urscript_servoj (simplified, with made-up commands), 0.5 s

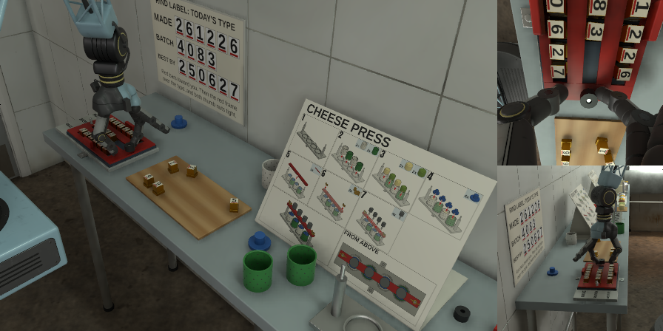R joints -30 34 3 120 -4 26 38, 529 297 52, 0 0 -100, 100 -3 0, 39, tips 0 -29 176, 30 124 158, 0 32 179, -30 121 160. Torso joints 498. Camera -25 -728 735, 59 58 -56, 71 -71 1
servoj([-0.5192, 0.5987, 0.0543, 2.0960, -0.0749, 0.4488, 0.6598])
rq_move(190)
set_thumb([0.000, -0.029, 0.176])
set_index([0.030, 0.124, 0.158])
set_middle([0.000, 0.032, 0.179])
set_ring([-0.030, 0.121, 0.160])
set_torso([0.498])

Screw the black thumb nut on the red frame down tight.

servoj([-0.4570, 0.6168, 0.0570, 2.0578, -0.0764, 0.4733, 0.6030])
rq_move(205)
set_middle([0.000, 0.024, 0.177])
set_ring([-0.030, 0.123, 0.158])
